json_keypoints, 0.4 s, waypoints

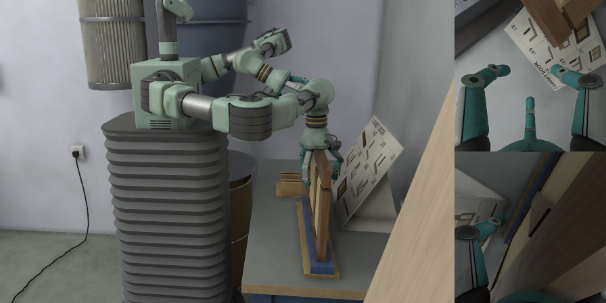R 500 -221 192, 4 0 -100, -100 0 -4, 88, tips 0 -52 147, 45 26 147, -45 26 147. L 485 -26 381, 86 -13 -50, -47 19 -86, 76, tips 0 46 146, 39 -23 146, -40 -23 146. Base. Camera 382 -1265 600, -13 94 -31, 99 13 -2
{"right": {"points": [495.8, -221.5, 312.4, 554.5, -221.3, 194.5, 446.3, -221.1, 190.4], "thumb": [0.0, -52.0, 146.5], "index": [45.4, 26.1, 146.6], "middle": [-45.1, 26.0, 146.8]}, "left": {"points": [382.6, -9.8, 441.0, 462.5, -16.4, 339.7, 508.0, -34.7, 422.0], "thumb": [0.0, 46.3, 146.4], "index": [39.3, -23.0, 146.1], "middle": [-39.8, -22.9, 146.0]}, "base": [0.0, 0.0, 0.000]}

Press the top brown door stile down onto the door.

{"right": {"points": [494.3, -223.6, 287.9, 548.9, -223.5, 168.2, 441.1, -223.3, 167.6], "index": [45.6, 26.1, 146.5], "middle": [-45.2, 26.0, 146.8]}, "left": {"points": [383.1, -9.9, 440.8, 462.8, -16.5, 339.2, 508.5, -34.9, 421.8], "thumb": [0.0, 46.5, 146.2], "index": [39.6, -23.1, 146.1], "middle": [-40.1, -23.0, 146.1]}}
